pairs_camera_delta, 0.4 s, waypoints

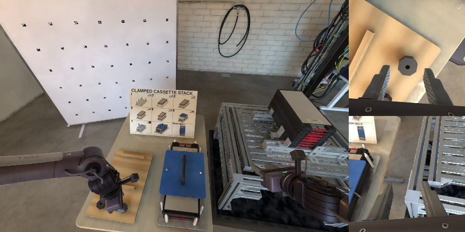R 316 186 545, -10 -3 99, 99 -8 9, 41. L -216 352 611, 4 73 68, 32 64 -70, 50. Base. Camera 721, 0 -74 -67

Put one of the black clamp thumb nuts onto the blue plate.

R: position x=+0 y=+0 z=+0 | L: position x=-8 y=+8 z=+3 rotation rx=-1.0 ry=+0.2 rz=+3.3 | base forward=+0 left=+1 turn_left=+0.0
